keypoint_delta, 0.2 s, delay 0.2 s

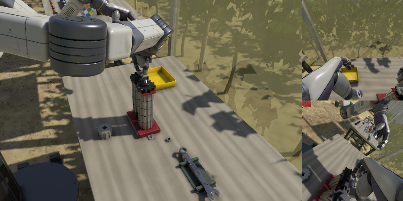R -34 459 760, 0 100 -1, -41 1 91, 13, tips 17 27 106, 17 67 108, 6 44 73, -10 40 63, -21 39 59. L -88 385 961, 36 82 -45, -78 0 -62, 72, tips 15 -3 124, 24 -90 125, 6 -90 125, -10 -40 66, -21 -39 60. Base. Camera 677, 1 61 79, 100 -1 0

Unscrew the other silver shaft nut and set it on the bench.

R501499497478501496519500510t500500500i500500500m500500501r500500502l500500500 L500501500500499500500499501t500500500i500500500m500501500r500500499l500500500 B500500500
